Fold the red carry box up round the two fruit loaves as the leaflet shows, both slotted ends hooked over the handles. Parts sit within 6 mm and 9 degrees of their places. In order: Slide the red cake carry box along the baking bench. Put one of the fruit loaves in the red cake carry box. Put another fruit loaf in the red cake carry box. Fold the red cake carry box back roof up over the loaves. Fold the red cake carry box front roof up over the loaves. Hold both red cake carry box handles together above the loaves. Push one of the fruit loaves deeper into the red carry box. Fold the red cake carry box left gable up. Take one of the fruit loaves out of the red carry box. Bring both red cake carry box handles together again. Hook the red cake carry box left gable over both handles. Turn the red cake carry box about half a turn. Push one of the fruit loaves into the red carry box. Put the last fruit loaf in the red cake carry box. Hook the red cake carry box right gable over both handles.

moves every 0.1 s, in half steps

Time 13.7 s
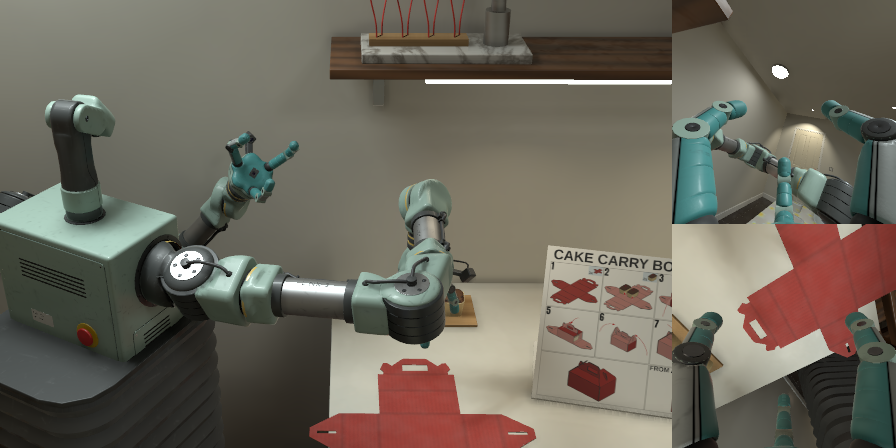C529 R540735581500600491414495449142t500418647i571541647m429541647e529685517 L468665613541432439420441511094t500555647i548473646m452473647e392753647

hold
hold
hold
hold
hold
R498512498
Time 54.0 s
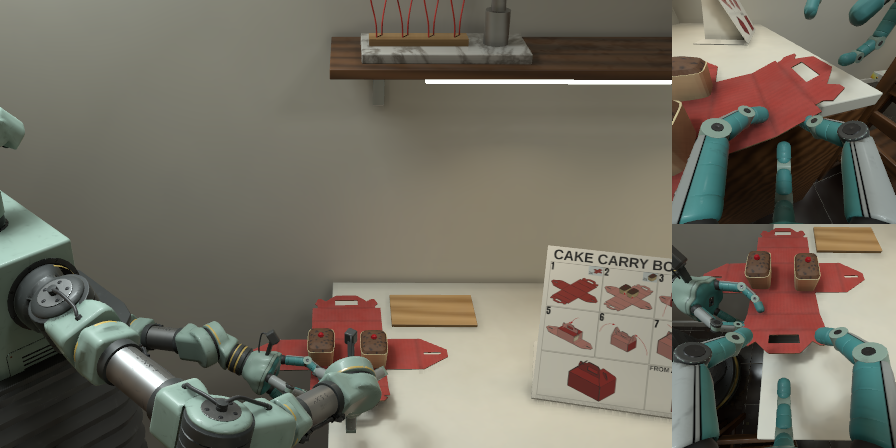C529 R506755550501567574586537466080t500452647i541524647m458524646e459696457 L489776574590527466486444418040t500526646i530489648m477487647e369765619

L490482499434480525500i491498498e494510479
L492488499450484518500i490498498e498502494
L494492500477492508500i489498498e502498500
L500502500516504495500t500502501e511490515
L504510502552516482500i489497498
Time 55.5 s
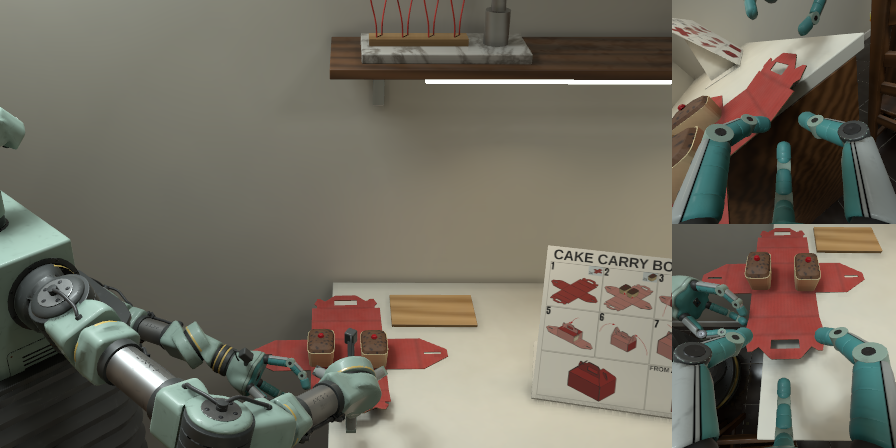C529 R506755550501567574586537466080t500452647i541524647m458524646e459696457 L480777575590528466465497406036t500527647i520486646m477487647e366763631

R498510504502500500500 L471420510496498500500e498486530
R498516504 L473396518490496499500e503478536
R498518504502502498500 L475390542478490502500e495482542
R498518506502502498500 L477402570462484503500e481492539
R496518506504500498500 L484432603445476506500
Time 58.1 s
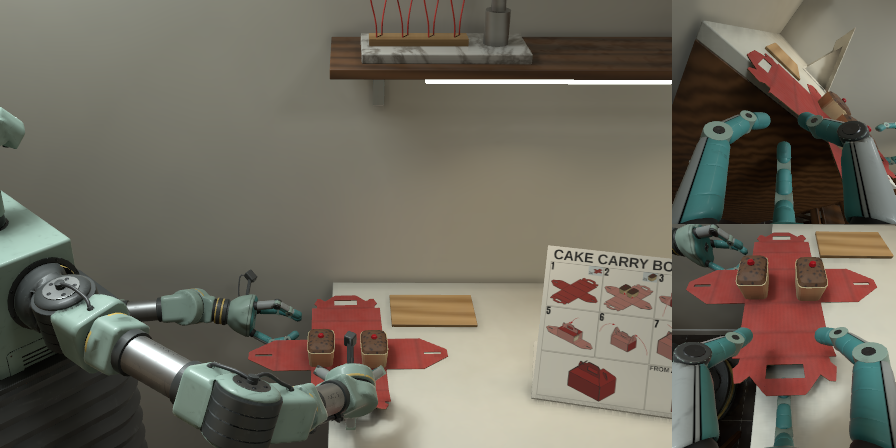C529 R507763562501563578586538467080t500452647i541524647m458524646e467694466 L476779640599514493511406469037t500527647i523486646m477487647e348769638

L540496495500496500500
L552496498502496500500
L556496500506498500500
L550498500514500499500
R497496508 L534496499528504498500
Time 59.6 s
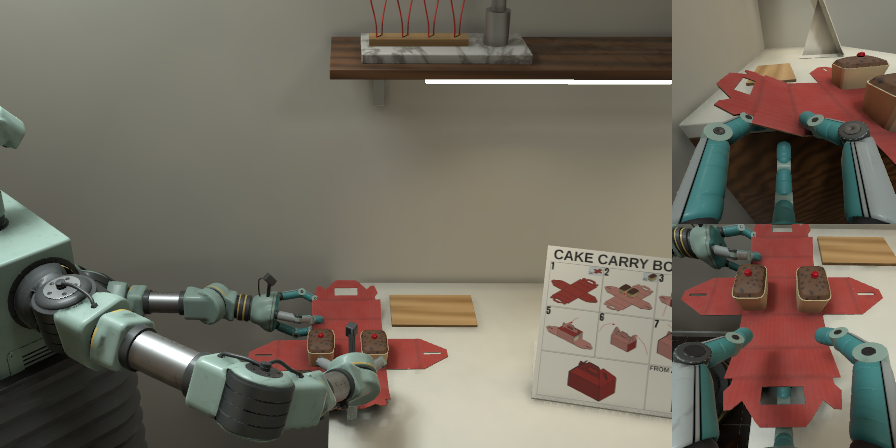C529 R507763570500563578587539468080t500452647i541524647m458524646e471693473 L489776641599513496501461408038t500528647i521485646m477487647e360761642

R498496520 L496488500548506500500i503503501
R499496516 L496492500530504500500i504503501
L496494500t500498499
R498488506 L496492498502502500500i504502500
R498476506498500500500m501500501 L496488498494500500500t500497499
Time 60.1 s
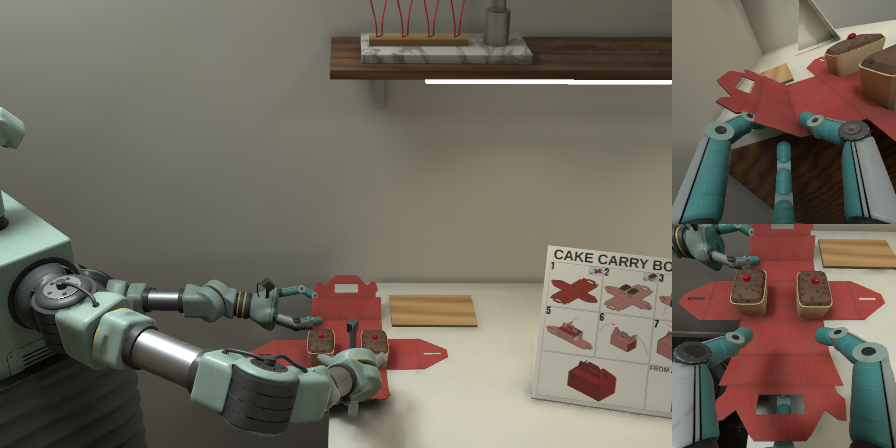C529 R508763572500563578587539469080t500452647i541524647m458524646e472693475 L489775641599514496499481402037t500528647i523487647m477487647e360761643

R495464510496500500500 L496480496
R495454514 L496472494
R494448520494500500500e505486508 L497462488504502500500
R496442528494500500500e507486513 L497456484514502499500i502500500
R497438536492500499500 L498452480528504498500t500501500e506494502
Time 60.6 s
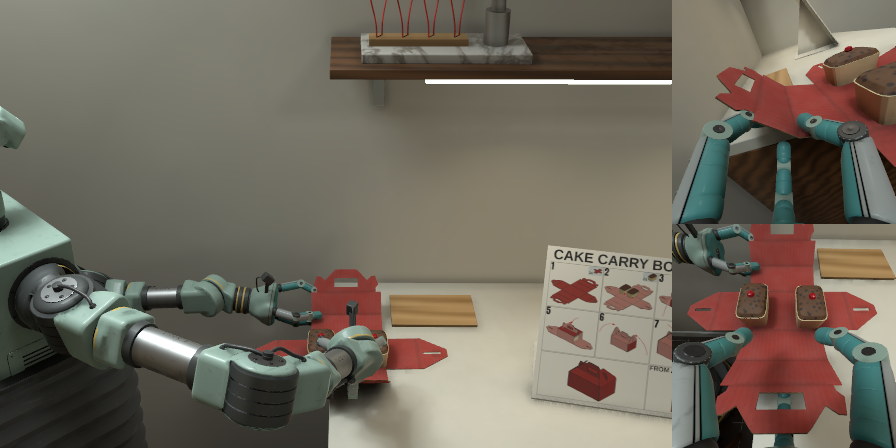C529 R507755576500565576587538468081t500452647i541524647m457525647e473690475 L489770640599514496498481402037t500525646i525487647m477487647e360762642

R497440542492500499500m502498499 L498452474540506497500
R496442550492500499500 L498452470550508498500i501500500
R496448554492500499500m503498499 L497454466556508498500
R493454560492500499500 L497458462562508497500
R495460562492500499500 L497462460566510497500i500501501
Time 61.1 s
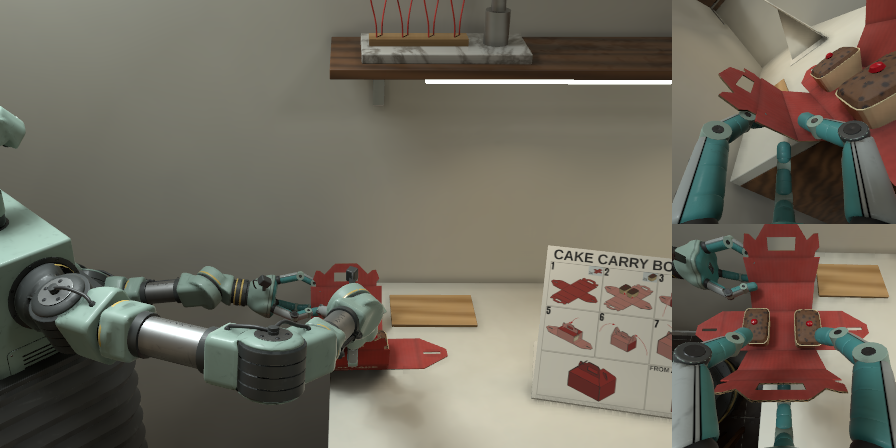C529 R507744586500569572587536466080t500452647i541524647m458524646e476684482 L489761633599514496493516401038t500527646i525486646m477487647e360761643

R495468564494500500500 L497470458568510497500
R495474564494500500500 L497474456566510497500
R495480562494500500500 L499480458562508497500i500501500
R496486558494500500500 L499484460558508496500
R494492550 L499488464550508498500i499501499
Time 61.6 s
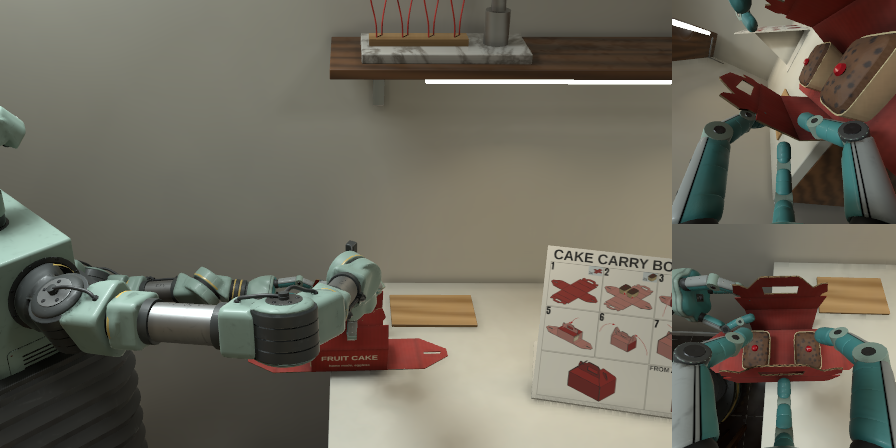C529 R507740597499572569587535464080t500452647i541524647m459524646e481678495 L489757626599514496489555417038t500527646i524486647m477487647e363759643

R495496542496500500500 L498492470542506497500
R496498532 L498494476532504498500
R496498524494500500500 L497496484522504500500e510490507
R496502520484500499500 L497496490512502499500e507490509
R497504518468500498500e507474569 Li500502499e506492506
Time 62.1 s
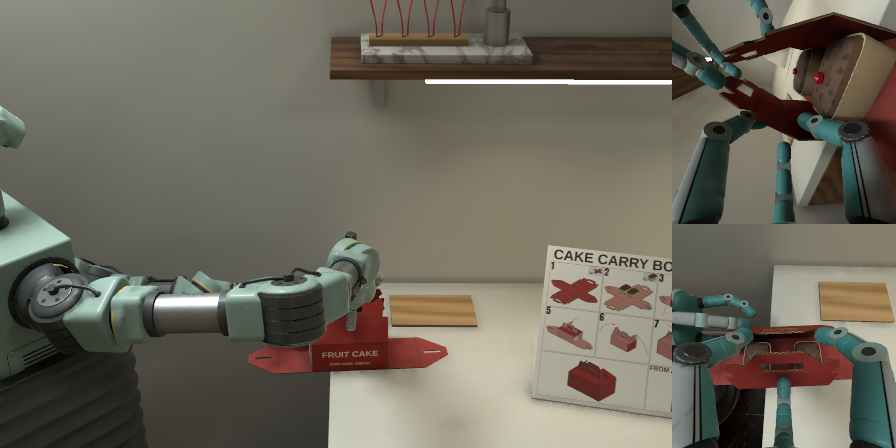C529 R507740605499576565587533463079t500452647i541524647m459523646e482676503 L489756620599514496487575435038t500527646i523486647m477487647e364758643

R496508520454500499500
R498512520444502498500e503464615
R498518520440502497500t500502500m500499501e500470630 Li501503500
R499520518440502497500t500503500e496480636
R495520514444500500500m500500501e490490626 Li502502501
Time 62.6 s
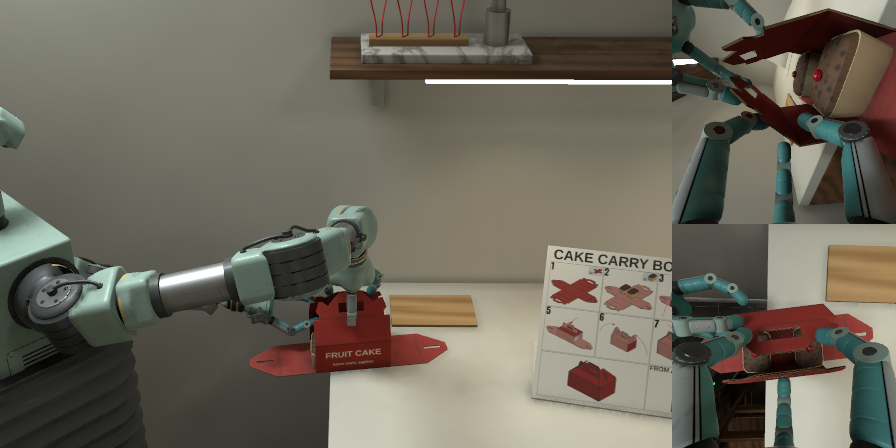C529 R508743608500594534587517454079t500452647i542524646m459524647e483669524 L489756620599514496487575435036t500527646i522487646m477487647e364758644

R495518512450500500500e487498617
R495514508460500499500e487504595
R496510506470500500500m499500500e488510573
Li501500500
Ri500501500 Li500499500
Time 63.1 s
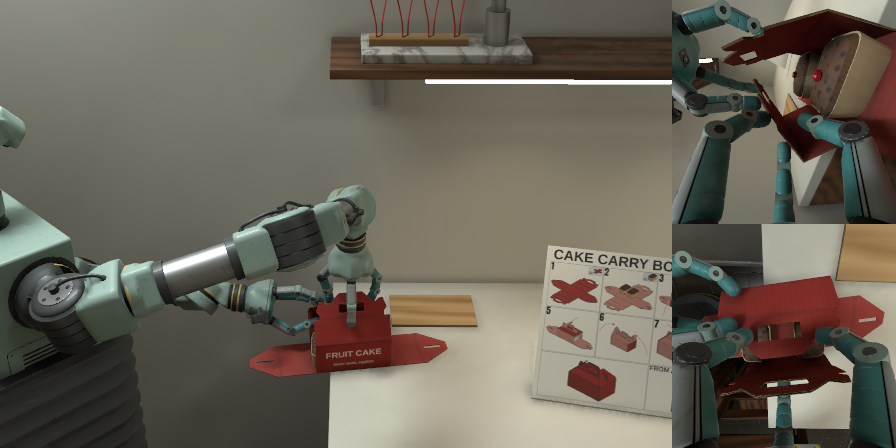C529 R507746609500600508587504451080t500452647i542524647m458524647e481668541 L489756620599514496487575435037t500527646i524488647m477487647e364758644

Rm500499499 Li499498500
hold
hold
hold
hold
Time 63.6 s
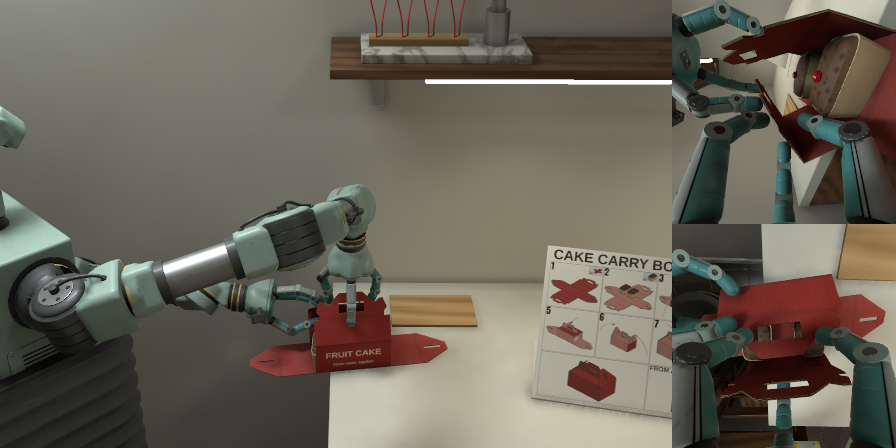C529 R507747609500600507587504451080t500452647i542524647m458524646e481669541 L489756620599514496487575435037t500527646i523486647m477487647e364758644

Rm501499500
R496498500
hold
Rm502499500
hold
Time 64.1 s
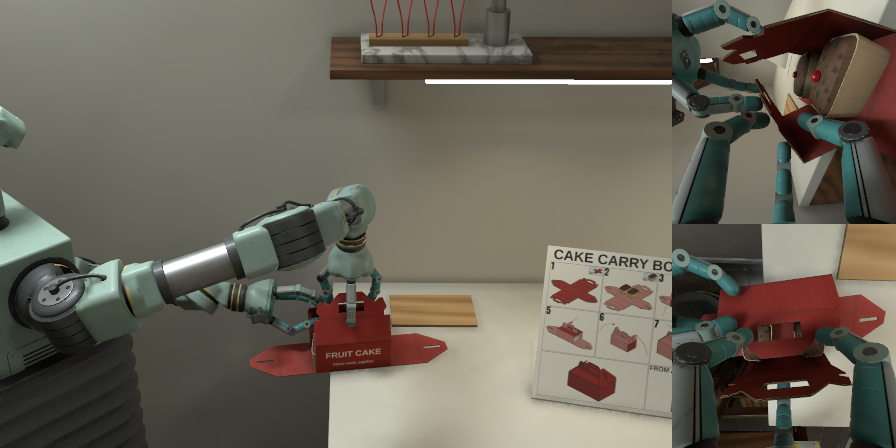C529 R507747609500600507587504451080t500452647i542524647m458524646e481669541 L489756620599514496487575435037t500527646i523486647m477487647e364758644

hold
R496498500
hold
hold
hold
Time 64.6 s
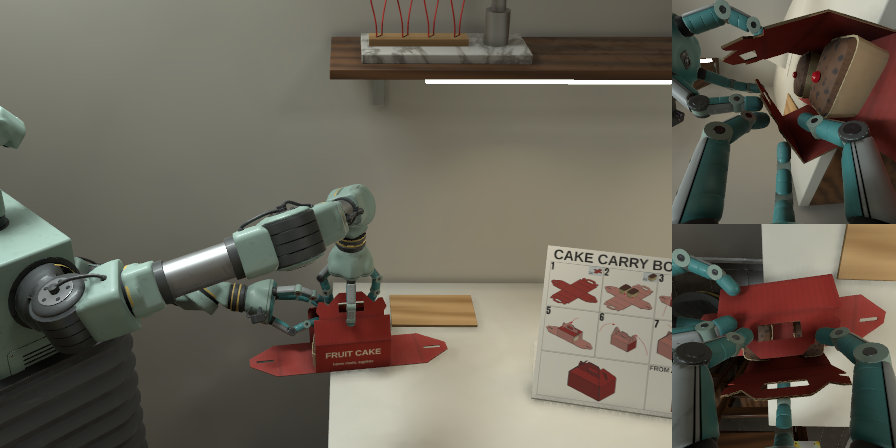C529 R507747609500600507587504451080t500452647i542524647m458524646e481669541 L489756620599514496487575435037t500527646i523486647m477487647e364758644

Rm501500501
Ri500499500
hold
hold
Ri499500500
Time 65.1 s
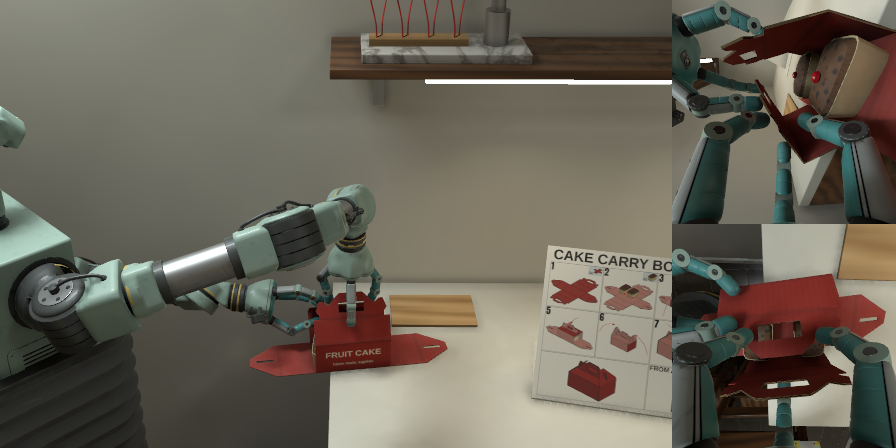C529 R507747609500600507587504451080t500452647i542524647m458524647e481669541 L489756620599514496487575435037t500527646i523486647m477487647e364758644

hold
Rm502499499
hold
hold
hold
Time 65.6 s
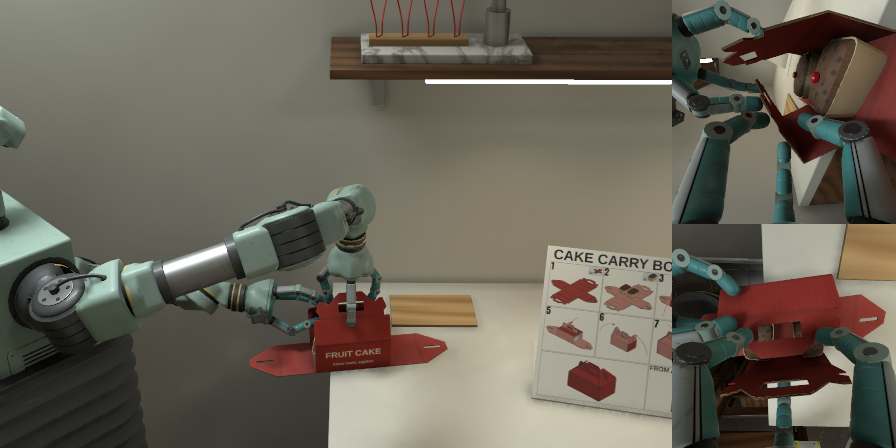C529 R507747609500600507587504451079t500452647i542524646m459524646e481669541 L489756620599514496487575435037t500527646i523486647m477487647e364758644

hold
Ri499499500m500499500
Rm500499500
Rm500499500
Rm500501500
